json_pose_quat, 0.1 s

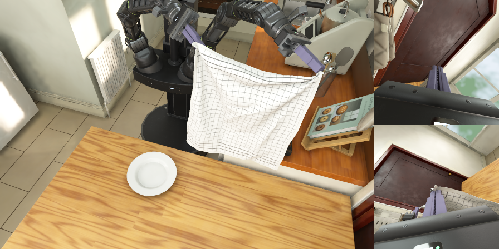R 559 317 653, 70 70 -14, 34 -49 -80, 2. L 567 676 657, 72 68 -14, 66 -62 42, 2. Camera 1251 499 1112, -61 -20 -77, -31 95 0
{"right": {"position": [0.559, 0.317, 0.653], "rotation": [0.501, -0.752, 0.059, -0.424], "gripper": 0.002}, "left": {"position": [0.567, 0.676, 0.657], "rotation": [0.103, -0.627, -0.423, -0.646], "gripper": 0.002}}

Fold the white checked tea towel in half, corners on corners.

{"right": {"position": [0.546, 0.315, 0.601], "rotation": [0.462, -0.793, 0.054, -0.395], "gripper": 0.000}, "left": {"position": [0.555, 0.679, 0.608], "rotation": [0.095, -0.657, -0.445, -0.601], "gripper": 0.004}}
